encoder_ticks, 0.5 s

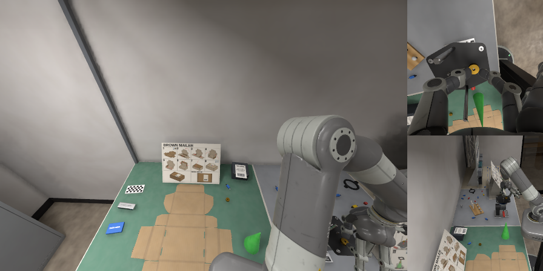R joints -17 34 -75 122 19 63 86, 344 -320 250, -7 -5 -100, -100 2 7, 14, tips 0 -20 176, 30 123 158, 0 18 178, -30 124 158. Torso joints 841. Base. Camera 22 180 903, 75 22 -62, 28 -96 0
1854,2435,1192,3439,2259,2760,3026,14,0,-20,176,30,123,158,0,18,178,-30,124,158,841,0,0,2048

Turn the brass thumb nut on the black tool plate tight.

2022,2352,1414,3375,2057,2790,2490,16,0,-21,176,30,125,157,0,17,178,-30,125,157,841,0,0,2048
